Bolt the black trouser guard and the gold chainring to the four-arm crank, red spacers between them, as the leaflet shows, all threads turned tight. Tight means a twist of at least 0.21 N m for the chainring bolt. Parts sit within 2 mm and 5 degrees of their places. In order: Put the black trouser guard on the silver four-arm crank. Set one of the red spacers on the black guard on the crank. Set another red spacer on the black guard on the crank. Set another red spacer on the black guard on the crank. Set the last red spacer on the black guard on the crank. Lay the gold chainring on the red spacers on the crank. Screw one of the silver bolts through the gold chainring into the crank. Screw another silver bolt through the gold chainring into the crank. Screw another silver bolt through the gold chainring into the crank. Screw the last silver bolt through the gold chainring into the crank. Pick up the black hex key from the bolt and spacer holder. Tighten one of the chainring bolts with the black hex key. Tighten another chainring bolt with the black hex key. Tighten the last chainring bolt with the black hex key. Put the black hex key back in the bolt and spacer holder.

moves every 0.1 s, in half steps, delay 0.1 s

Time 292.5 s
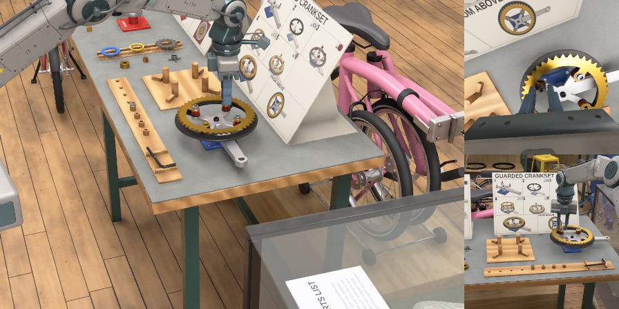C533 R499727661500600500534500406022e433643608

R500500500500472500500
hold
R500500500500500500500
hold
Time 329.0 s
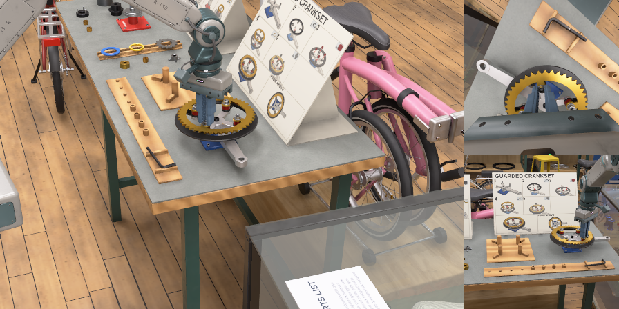C533 R489727635500600500424500565011e417625610

R500500500500616500500
R500500500500616500500
R500500500500616500500
R500500500500616500500
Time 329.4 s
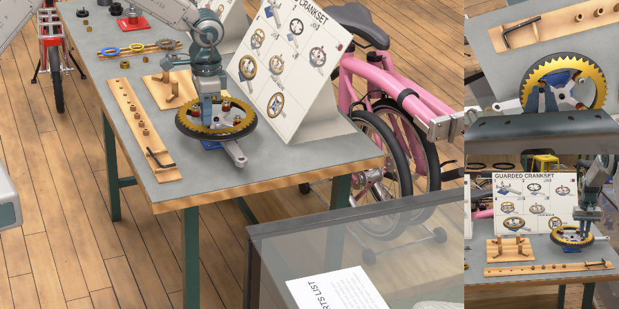C533 R489727635500600500498500600011e415625617

R499500498500616500500
R499500498500616500500
R499500498500616500500
R500500500499616498500
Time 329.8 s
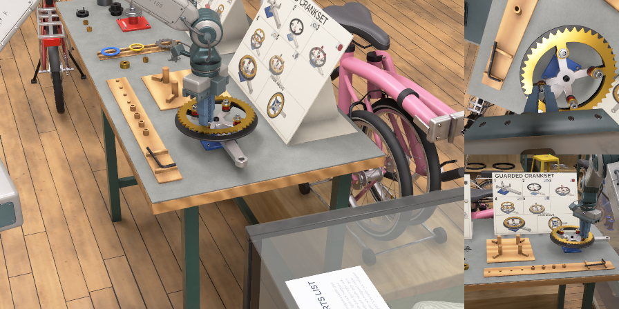C533 R489727635500600501573500569011e413627623

R500500500499616498500
R500500500500616500500e487514542
R500500500500616500500
R499500498500616500500
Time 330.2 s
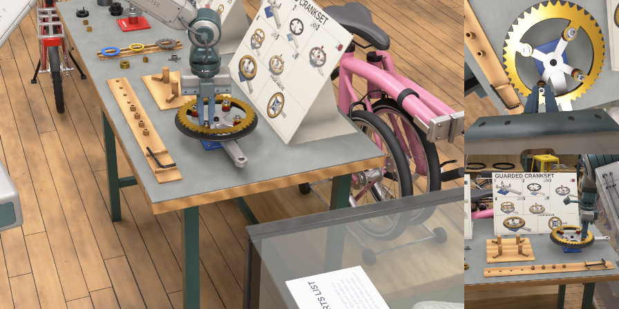C533 R489727635500600500600500492011e410630631

R500500500500608500500
R500500500499570498500
R500500500499528498500
hold
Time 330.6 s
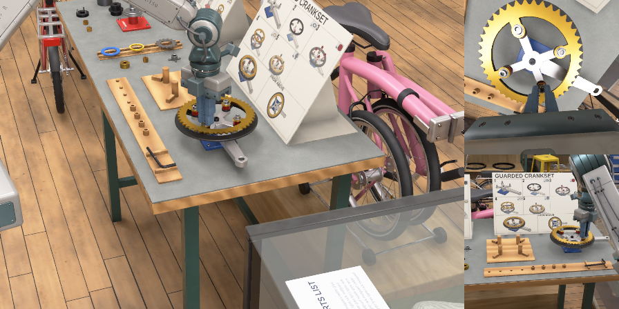C533 R489728635500600500576500435011e409632636

hold
R499500498500500500517
hold
hold
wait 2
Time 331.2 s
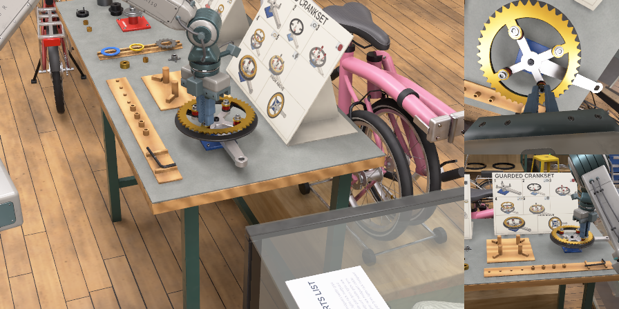C533 R489728635501600500576500435015e409632636

hold
hold
hold
R500484500
R500470500
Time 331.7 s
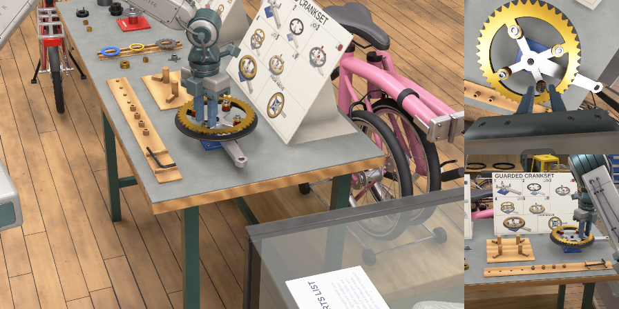C533 R488727635500600500576500435028e409631636

R500462500
R498468501
R499480503
R500492500
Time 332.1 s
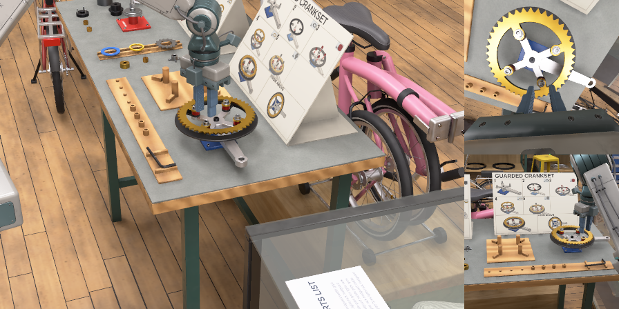C533 R488720635501600500576499435028e407629635

hold
hold
B499500500
B492500500
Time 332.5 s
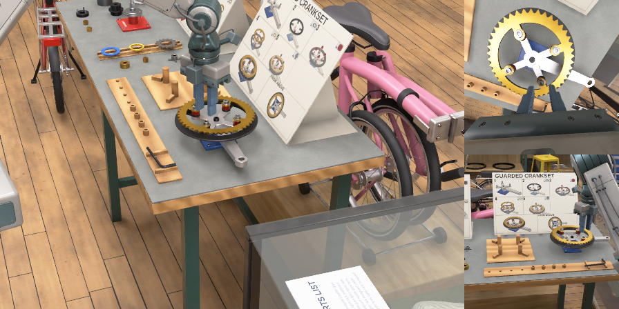C533 R488720635500600500576500435028e407629635

B482500500
B477500500
B483500500
hold
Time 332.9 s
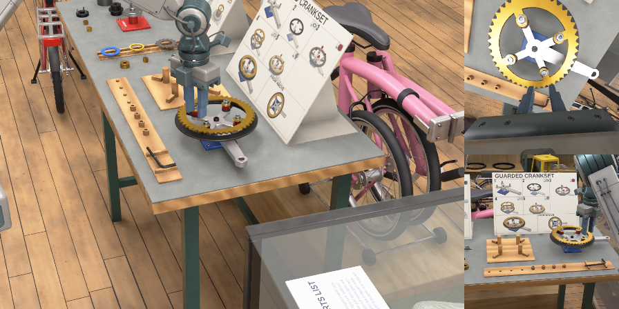C533 R481720631501600500576499435028e400629631

hold
hold
hold
hold
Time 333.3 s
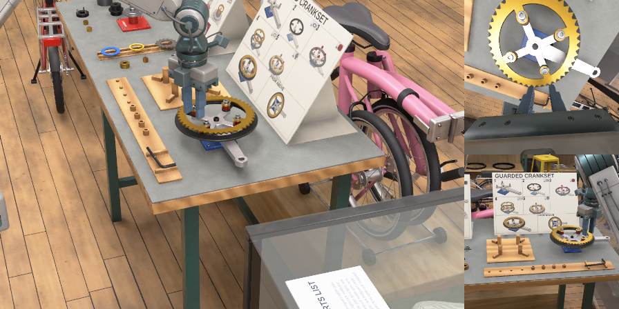C533 R482720631501600500576500435028e400629631

hold
R490496496500500500485
R477492490500494500500
R465494484500460496500
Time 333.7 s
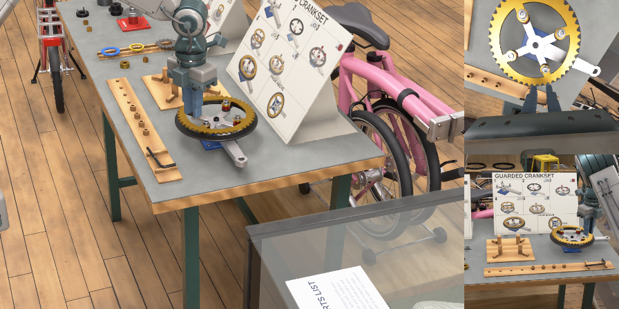C533 R480719630500600500577500436013e398627630

R462500481503424490500
R465504482502400488500
R471506486498390486500
R474506489496386484500
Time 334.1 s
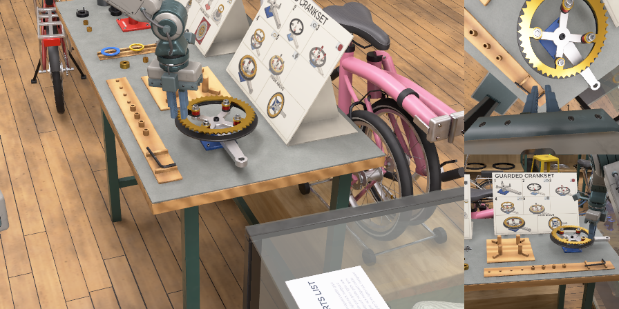C533 R473720627508600504600492496013e392618621

R474506489493386483500
R475504486492388481500
R474506489490388480500
R474506489485388480500
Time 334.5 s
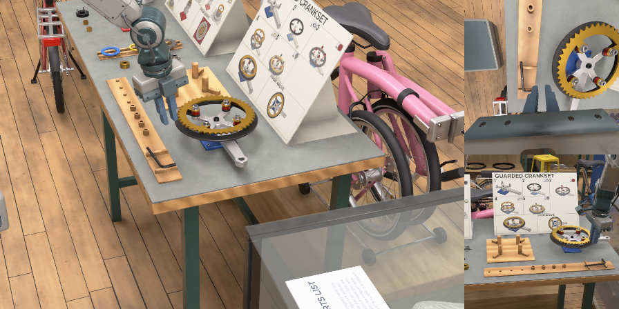C533 R467721625517598509570482569013e388611609

R474506489483388479500
R476506488482390477500
R473506487479390476500
R473508487477392475500
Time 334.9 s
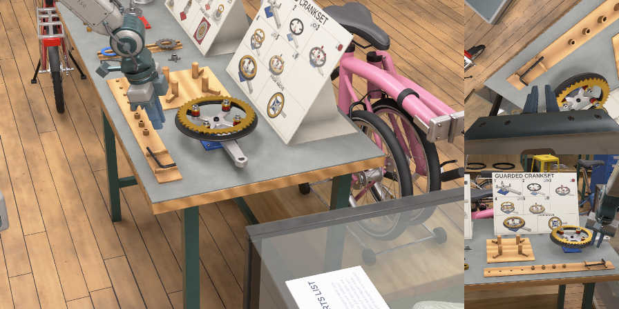C533 R462722622525596513495488599013e384607599

R474508489474392474500
R476510488472392473500
R476510488471394471500
R477514490468394470500
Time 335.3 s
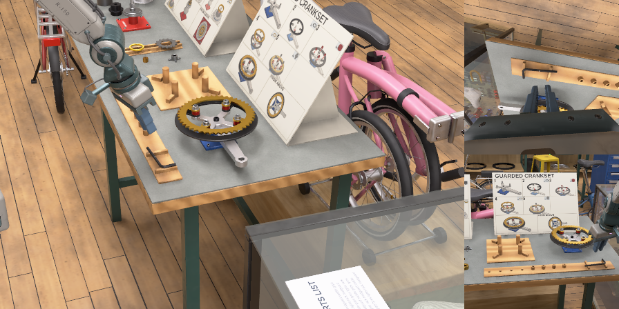C533 R457724620533593517427513567013e382605591

R479516491465396467500
R484520493462398466500
R490526496460400466500
R501534502464412469500
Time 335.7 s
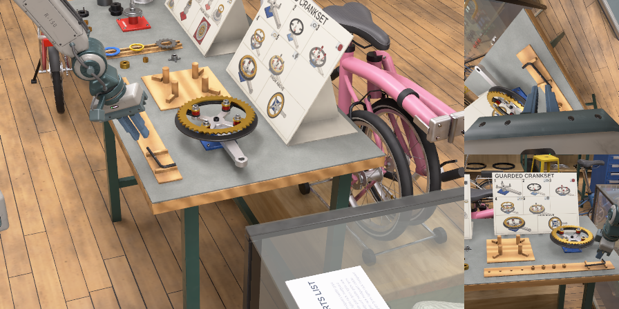C533 R453729618541589521410543495013e383605585

R514540507471430475500
R515534509483460485500
R510520504
R504508500
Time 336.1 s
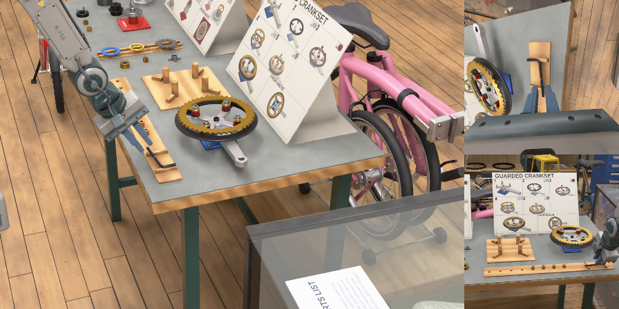C533 R456735620544587523423550460013e390608587

hold
hold
hold
R507514501
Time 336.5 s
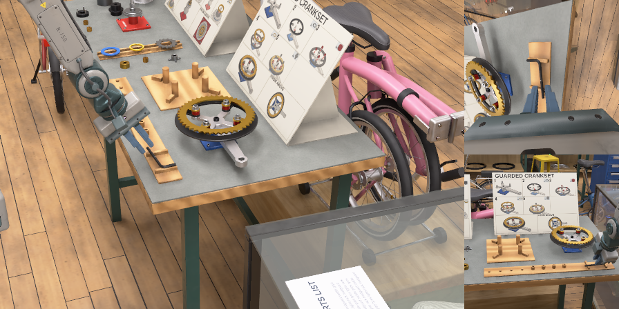C533 R456736620544587523423550461013e391608588

R515528505
R516532508
R514526507
R510518504
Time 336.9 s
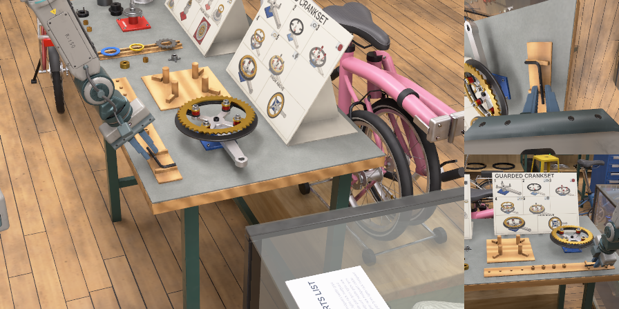C533 R459741621544587523423550461013e397612591

R507516501498500501500
R505508502
hold
hold
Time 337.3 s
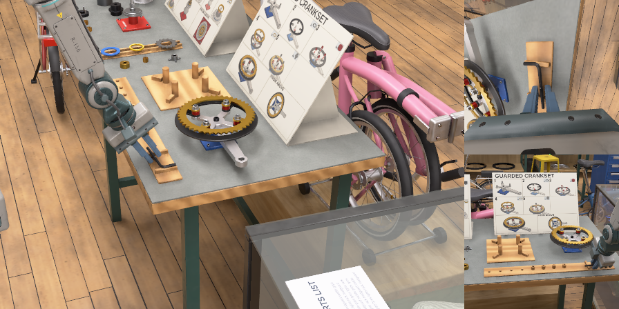C533 R460743622544587523423550460013e399613592

hold
R500500500500500500487
hold
hold
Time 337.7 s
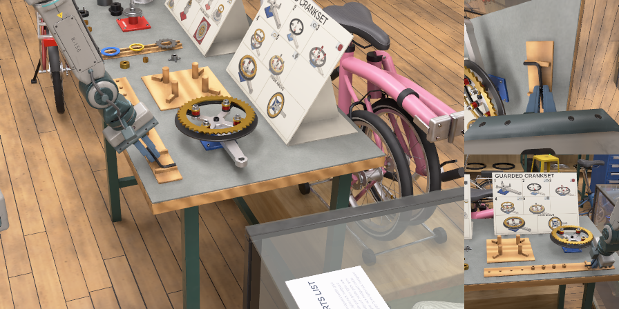C533 R460743622544587523423549460005e399613592

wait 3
R494488496
R488474492
R481450490
R482428492502502499500
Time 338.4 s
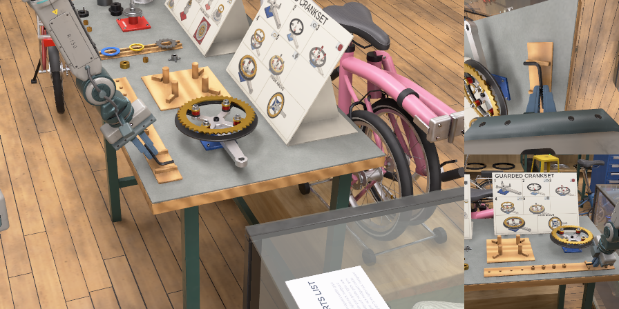C533 R458738620544587523423550460005e393610589

R489408494506510498500
R497400497513522495500
R504412500524542490500
R512428502535560486500
